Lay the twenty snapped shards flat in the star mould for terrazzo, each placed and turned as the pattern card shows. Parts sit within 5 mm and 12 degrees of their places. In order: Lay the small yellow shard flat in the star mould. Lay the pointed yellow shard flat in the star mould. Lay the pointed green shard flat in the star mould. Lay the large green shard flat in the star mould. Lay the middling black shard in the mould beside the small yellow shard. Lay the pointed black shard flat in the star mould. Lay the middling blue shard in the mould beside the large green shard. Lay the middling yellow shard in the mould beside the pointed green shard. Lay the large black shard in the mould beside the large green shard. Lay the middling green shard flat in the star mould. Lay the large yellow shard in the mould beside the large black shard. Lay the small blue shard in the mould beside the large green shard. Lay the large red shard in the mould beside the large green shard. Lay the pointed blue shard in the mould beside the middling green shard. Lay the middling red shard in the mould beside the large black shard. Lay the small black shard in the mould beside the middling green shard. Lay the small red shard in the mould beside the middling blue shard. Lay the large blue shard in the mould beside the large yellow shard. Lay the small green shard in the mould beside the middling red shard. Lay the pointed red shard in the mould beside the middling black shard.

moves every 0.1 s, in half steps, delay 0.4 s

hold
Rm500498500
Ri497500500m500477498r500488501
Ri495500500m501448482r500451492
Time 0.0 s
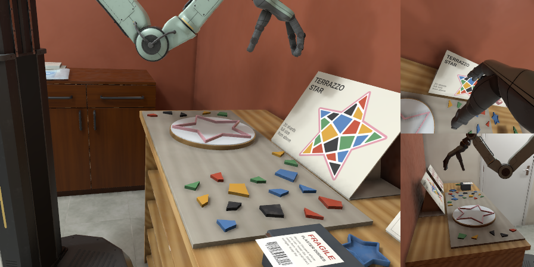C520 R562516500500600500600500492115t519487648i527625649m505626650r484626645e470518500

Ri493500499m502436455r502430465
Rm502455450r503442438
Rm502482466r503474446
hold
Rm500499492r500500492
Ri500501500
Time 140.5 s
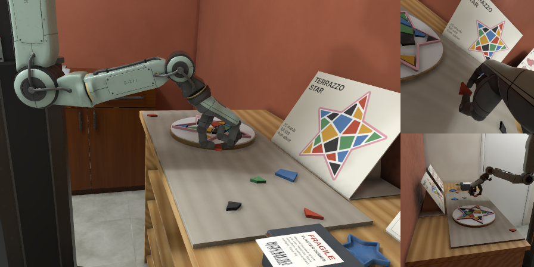C520 R523584457500600499599500513010t523535629i524574631m508554576r487552567e410543440

R495506598500530500500
R496508605501532502500
R496508595503530500500
R496508575501524502500
R497508547501516502500
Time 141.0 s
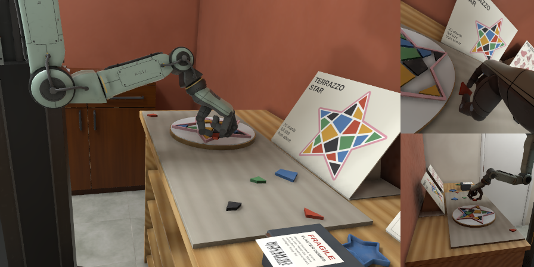C520 R522585482501600500599499486010t523535629i524574631m508554576r487552567e416543443

R499506523
R500504507
hold
R500502500500502500500
hold
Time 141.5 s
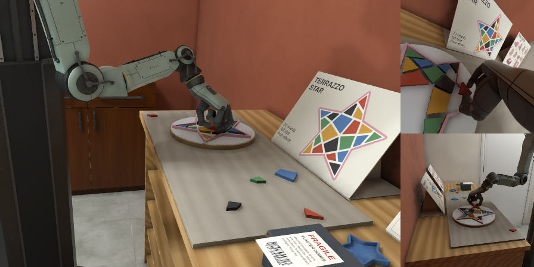C520 R522587505500600500592499462010t523535629i524574631m508554576r487552567e428541455

R500500500
hold
hold
hold
hold
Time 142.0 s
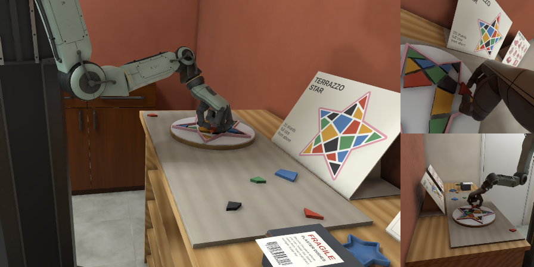C520 R522588506500600500592500461010t523535629i524574631m508554576r487552567e429541456

R500506500500498500500
R499510498500496500500
R499512496500496500500
R500512497500496500500
R500508500
R500504500t500504498i500497499
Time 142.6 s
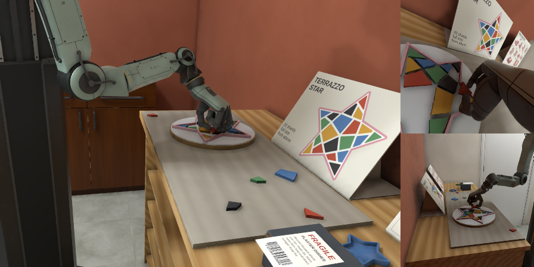C520 R522589506500600500592500462010t523535629i524574631m508554576r487552567e429541455

R500502500t500501500i500499500
Rt500499500i500501500
R500500500
Rt500499500i500501500
Rt500498500i500504500m500499503r500499503
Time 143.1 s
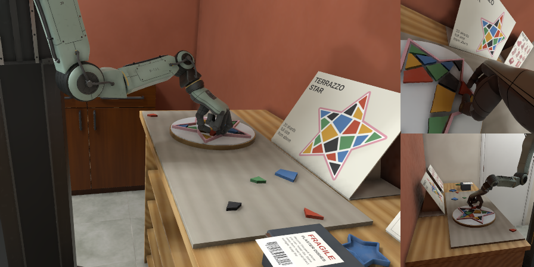C520 R522591505500600500593500464009t523536629i524574631m508554576r487552567e428541455

Rt500499500i499504500m500499507r500497507
Rm500500507r500497508
Rt500501500m500500507r500498507
R500496500m500500506r500500505
R500492500
